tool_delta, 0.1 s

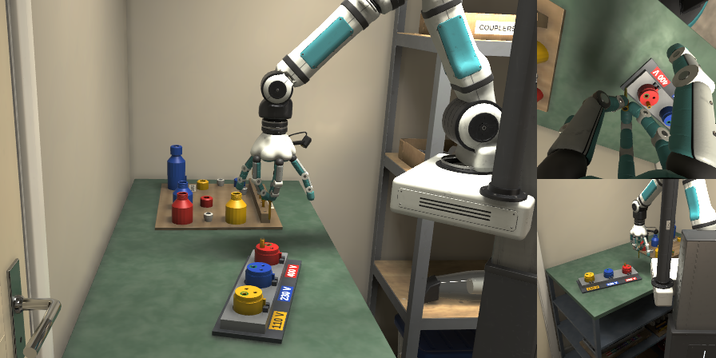R 24 414 1327, 0 100 1, -31 0 -95, 4, tips 0 -10 145, 89 -29 145, 5 7 146, -7 9 145, -89 -29 145. Base. Camera 581, 1 27 96, 100 -4 0

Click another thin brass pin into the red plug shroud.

R521550509500500478525t500534470i500500500m482474473r519474474l500500500 B500500500
